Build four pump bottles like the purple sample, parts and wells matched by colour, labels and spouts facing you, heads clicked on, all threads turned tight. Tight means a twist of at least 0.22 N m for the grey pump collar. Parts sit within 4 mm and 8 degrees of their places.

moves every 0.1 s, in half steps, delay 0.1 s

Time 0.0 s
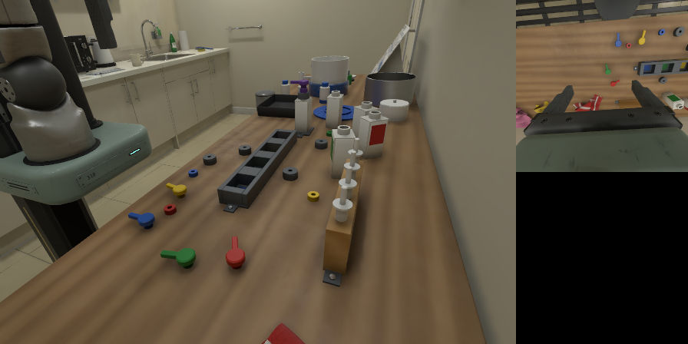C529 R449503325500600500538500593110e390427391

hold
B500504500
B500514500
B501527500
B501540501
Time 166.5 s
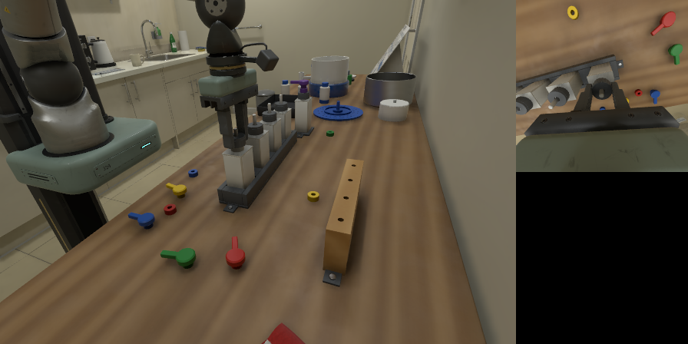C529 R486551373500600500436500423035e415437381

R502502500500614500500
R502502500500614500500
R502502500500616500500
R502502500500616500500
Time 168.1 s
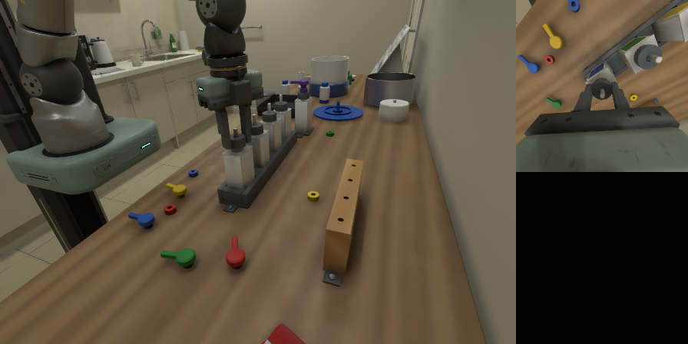C529 R486551372500600501592499538035e422436402

R498502500500614502500
R498502500500616500500
R498502500500616500500
R498502500500616502500
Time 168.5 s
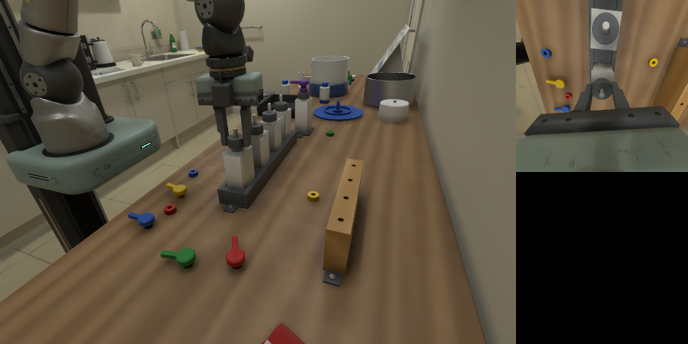C529 R486551372501600501593500463035e424436406

R498502502500614502500
R498502502500614502500
R498502502500616500500
R500502502500616500500
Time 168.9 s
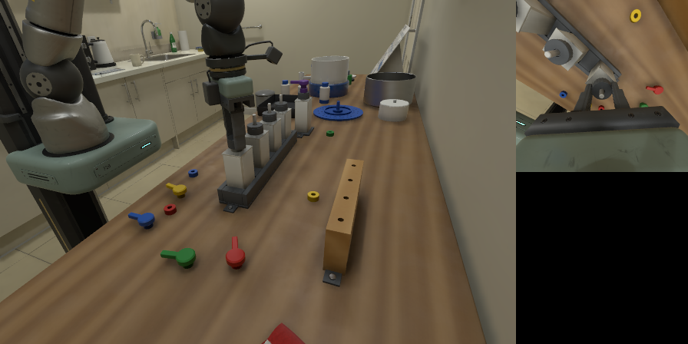C529 R486551372501600500531500405035e426437412

R500502502500616502500
R500502502500608502500e519516538
R500502502500566500500
hold
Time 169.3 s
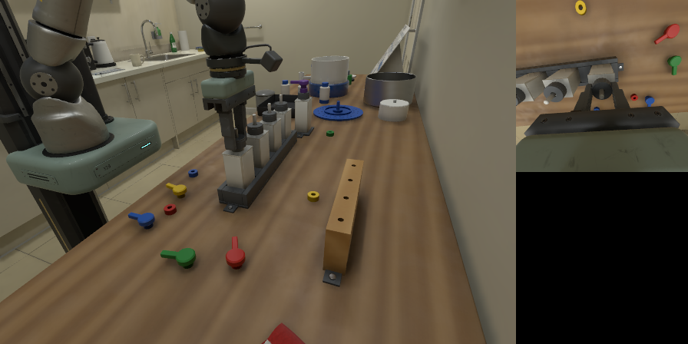C529 R486552373500600500453500412035e429440419

hold
hold
R500502500500500500521
hold
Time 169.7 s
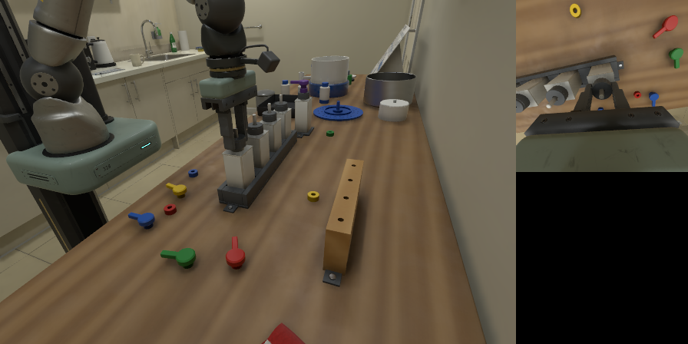C529 R486552373500600500449500414043e430440420

hold
hold
R500498500500474500500
R502498498500426500500
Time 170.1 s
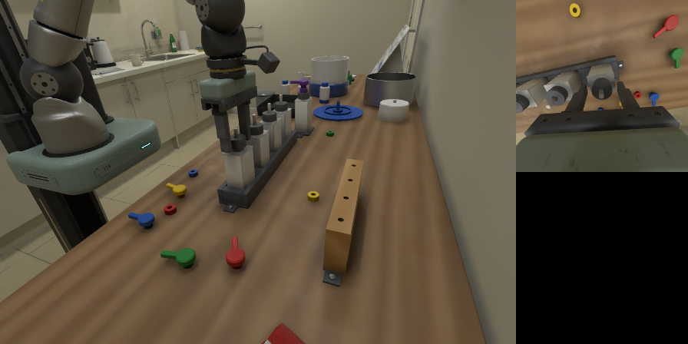C529 R486552373500600500452500413056e430440420

R502498498500394500500
R502498500500386500500
R500498500500384500500
R500500498500384500500
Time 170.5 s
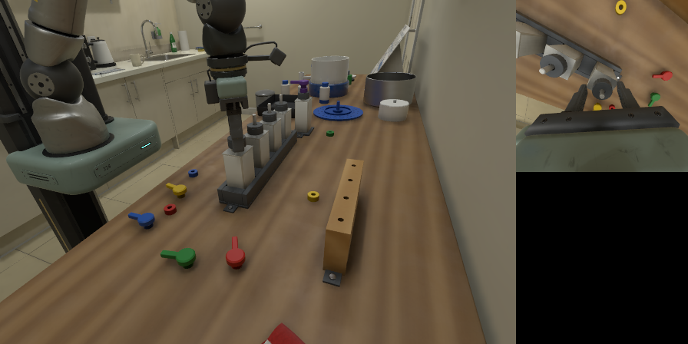C529 R486551373500600500527500404056e427438414

R500500500500384500500
R500500500500384500500
R500500500500384500500
R500500500500384500500
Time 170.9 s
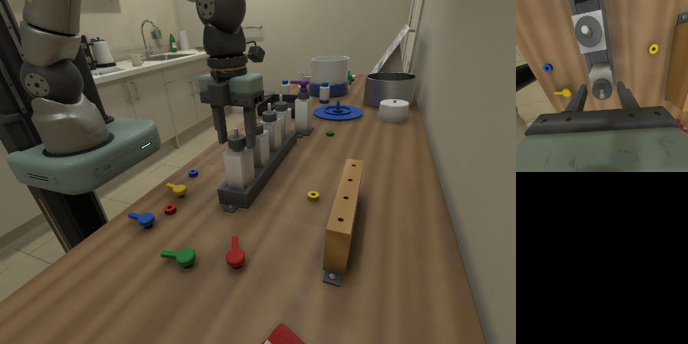C529 R486551373500600500592500460056e425437408

R500500500500384500500
R500500500500384500500
R500500500500384500500
R500500500500386502500
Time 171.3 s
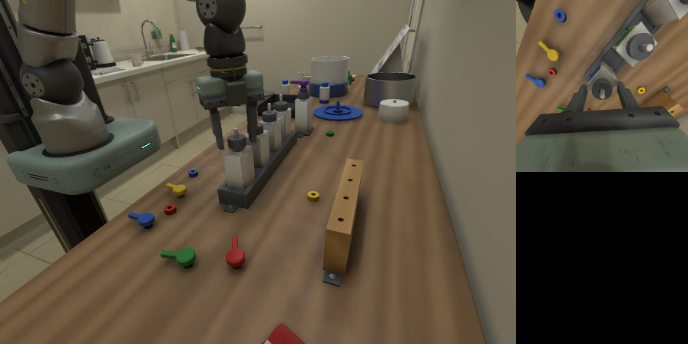C529 R486551373500600500583500555056e422436402

R500500500500384502500
R500500500500384500500
R500500500500384500500
R500500500500384500500
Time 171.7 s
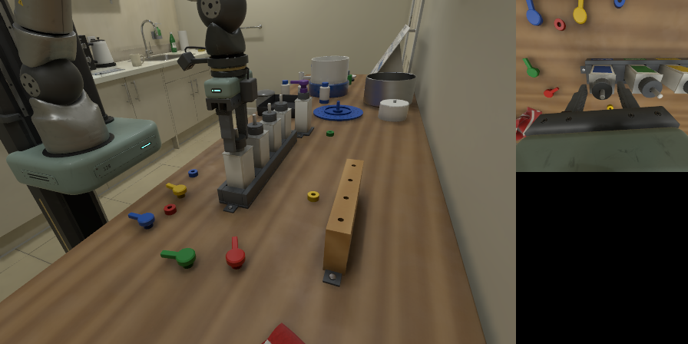C529 R486551373500600500510500600056e420436397

R500500500502386500500
R500500500500386500500
R500500500500384500500
R500500500500384500500
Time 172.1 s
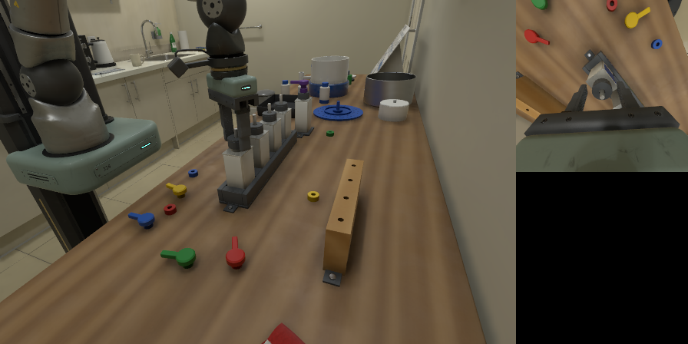C529 R486551373500600500429500571056e419436392

R500500498500384500500
R500500500500384500500
R500500500500386500500
R500500500500386500500
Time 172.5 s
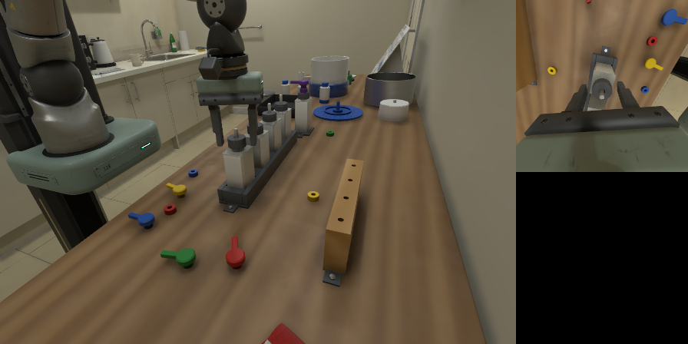C529 R486551372500600500400500490056e417437387

R500500500500384500500
R500500500500384500500e492504479
R500500500502384500500
R500502502502384500500
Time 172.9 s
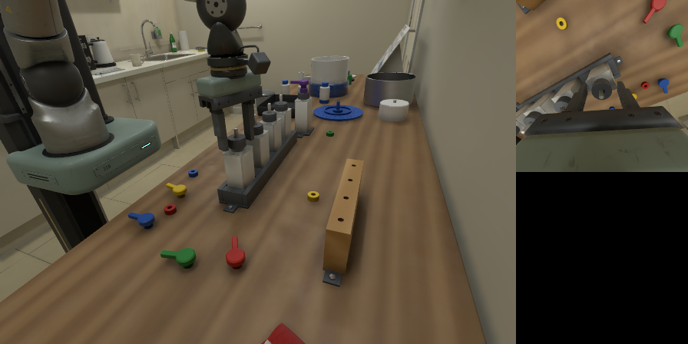C529 R486551373500600500436500423056e415437383

R500502500500410500474e489510463
R500500500500458500500
hold
hold
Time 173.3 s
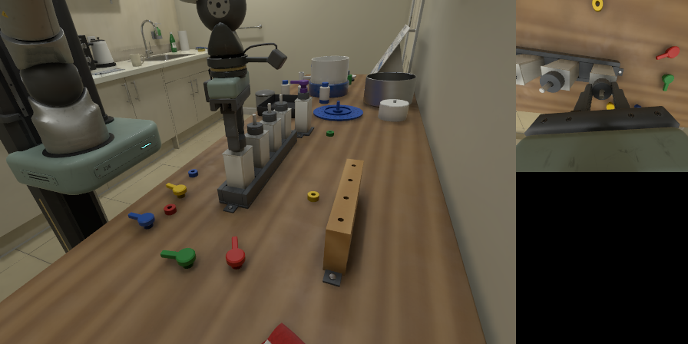C529 R486551372500600500482500402035e414439376

R500500500500528500500e497500494
R500500500500574500493
R500500500500606500504
R500500500498614500500
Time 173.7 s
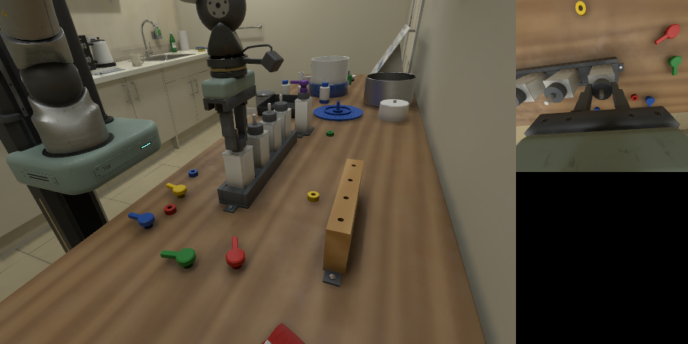C529 R486551372500600501448501415035e414439377

R500500500500616500500
R500500500500616500500
R500500500500616500500
R500500500500616500500
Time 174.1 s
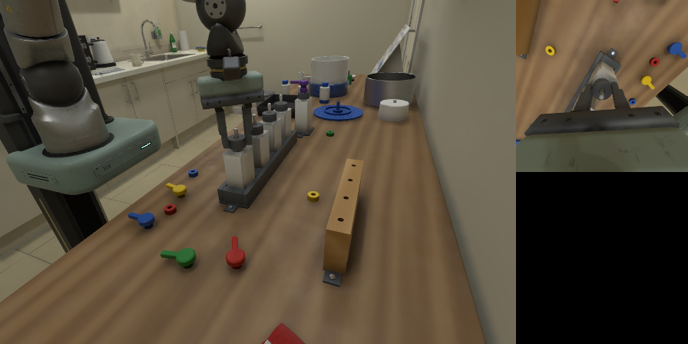C529 R486552373500600500401500486035e416437383

R500500500500614502500
R500500500500616502500
R500500500500616500500
R500500500500616500500
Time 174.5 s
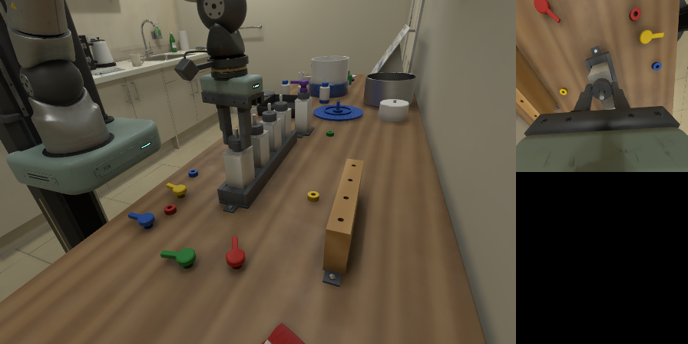C529 R486552373500600500426500568035e418436389

R500500500500616500500
R500500500500614500500
R500500500500616500500
R500500500500616500500
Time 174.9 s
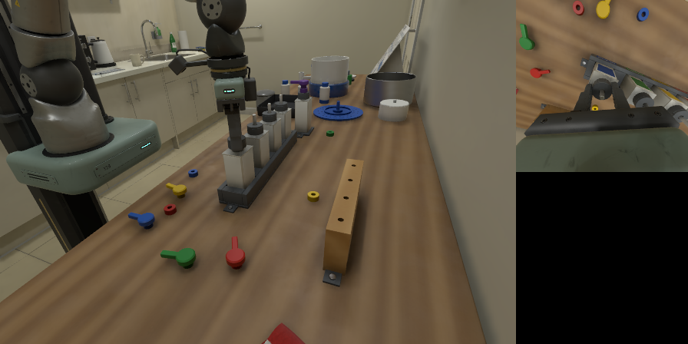C529 R486552372500600500505500600035e420436394

R500500500500616500500
R500500500500616500500
R500500500500616500500
R500500500500616500500
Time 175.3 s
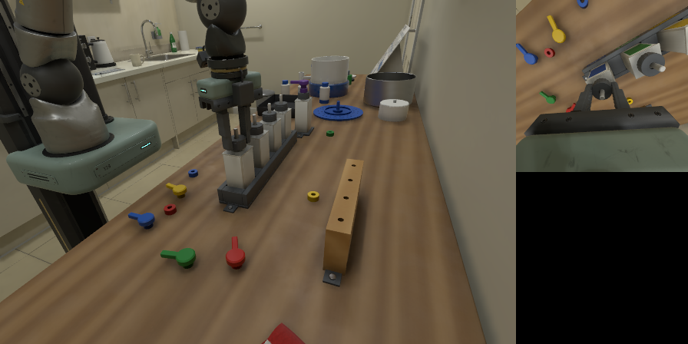C529 R486552372500600500587500550035e422436400

R500500500500616500500
R500500500500616500500
R500500500500616500500
R500500500500616500500
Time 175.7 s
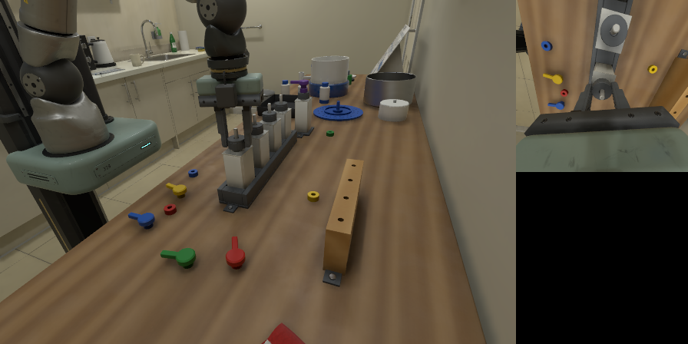C529 R486552373500600500597500475035e423436404

R500502500500616500500
R500502500500616500500
R500500500500616500500
R500500500498616500500
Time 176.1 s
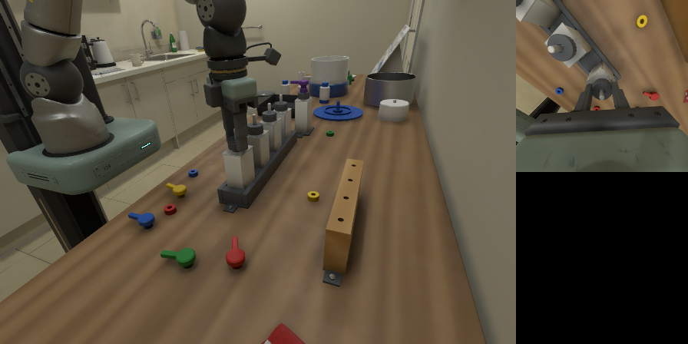C529 R486552372500600501532501405035e426438410

R500500500498616500500
R500500500500616500500
R500500500500590500500e515512535
R500500500500542500500
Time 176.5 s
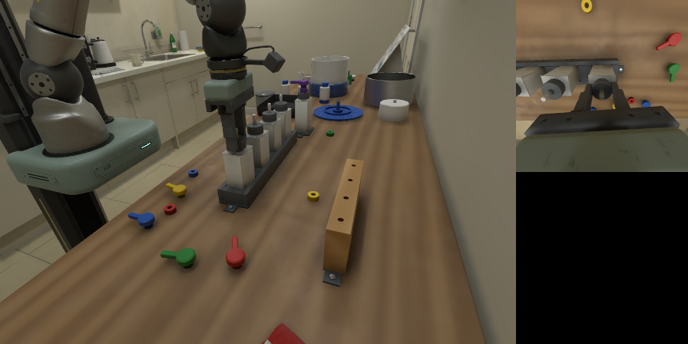C529 R486552372500600500453501412035e429440417

hold
R500500500500500500500
hold
hold
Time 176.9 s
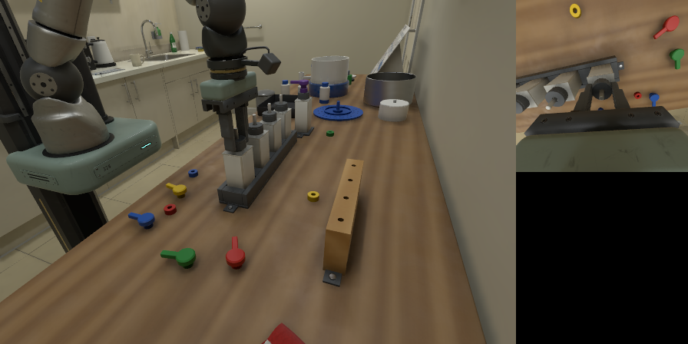C529 R486552373500600500450500414035e429440418

R500500500500500500521
hold
hold
hold
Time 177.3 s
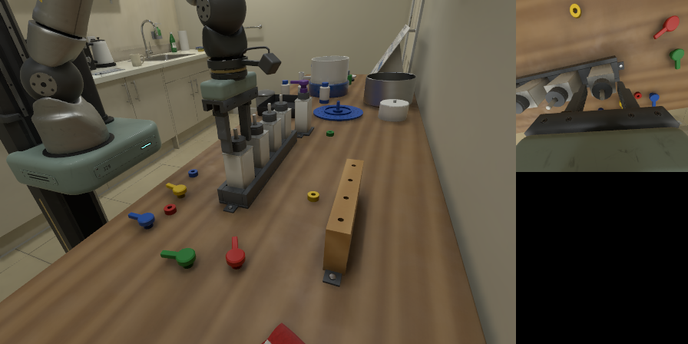C529 R486552373500600500450500414056e429440418

hold
R500500500500470500500
R500500500500422500500
R500500498500392500500
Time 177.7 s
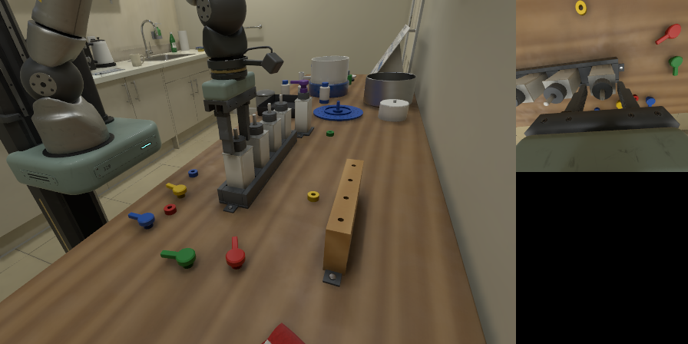C529 R486552373500600500466500406056e429440418

R500500500500386500500
R500500500500384500500
R500500500500384500500
R500500500500384500500
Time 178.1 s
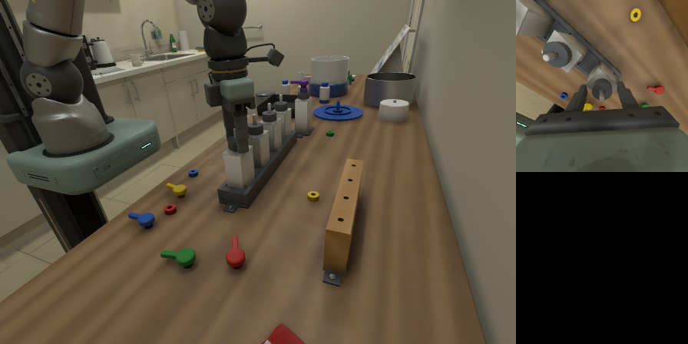C529 R486552373500600500550500413056e426438411

R500500500500384500500
R500498500502386500500
R500500500502384500500
R500500500500384500500
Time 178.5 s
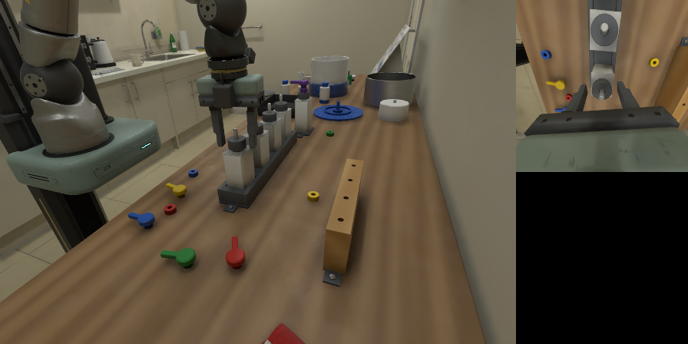C529 R486552373500600501600500494056e424437404

R500500500500384500500
R500500500500384500500
R500500500500384500500
R500500500500384500500
